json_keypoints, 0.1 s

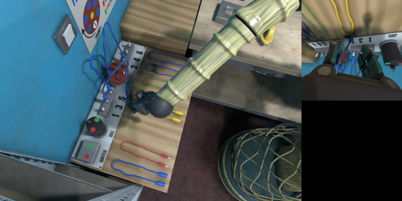R 921 -82 128, 45 -31 -84, 61 79 4, 49. Camera 827 220 953, 4 -36 -93, -99 -15 2
{"arm": {"points": [867.0, -45.4, 229.0, 899.5, -109.4, 126.8, 941.6, -54.9, 129.3]}}

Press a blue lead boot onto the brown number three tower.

{"arm": {"points": [882.8, -69.9, 198.1, 903.4, -116.6, 83.7, 947.5, -60.3, 91.2]}}
